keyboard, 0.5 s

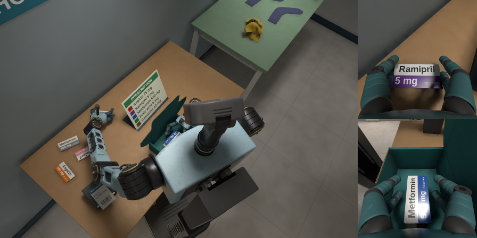R 106 1230 549, -51 57 -64, -79 0 62, 63, tips 19 -40 131, 19 40 131, -19 40 131, -19 -40 131. L -304 1272 708, 2 61 79, 100 0 -2, 81, tips 19 52 134, 19 -45 134, -19 -59 132, -19 58 132. Base. Camera 2105, 10 88 47, 99 -11 0

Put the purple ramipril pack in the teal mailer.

R> d42 r74 w15 e8 L> a17 r65 s38 x1
